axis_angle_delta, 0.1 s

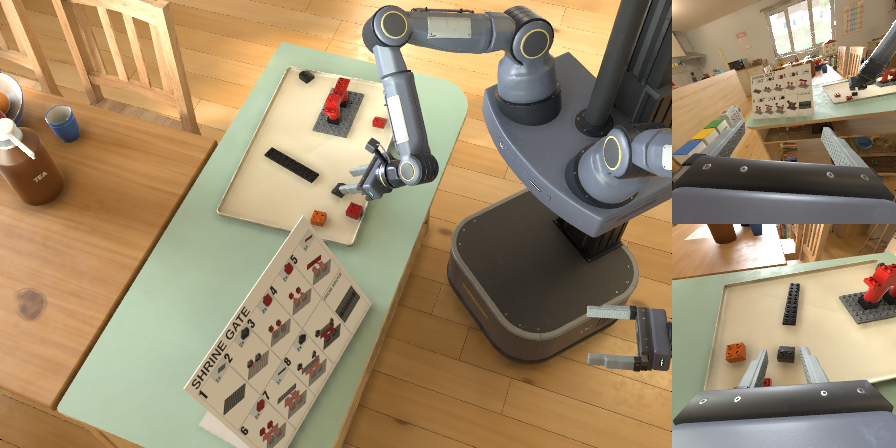R 544 -180 790, 47 -64 -61, -80 -60 0, 46. L 385 480 985, 78 -61 -16, -62 -71 -33, 110. Base. Camera 979 804 2220, -20 -52 -83, -89 46 -7

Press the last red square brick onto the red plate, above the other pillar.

right position: 1.2 3.6 -1.1; rotation: -0.23 -0.39 -0.89 1.1
left position: 0.0 0.0 0.0; rotation: 0.39 -0.79 -0.48 0.1
base: 0.0 0.0 0.0
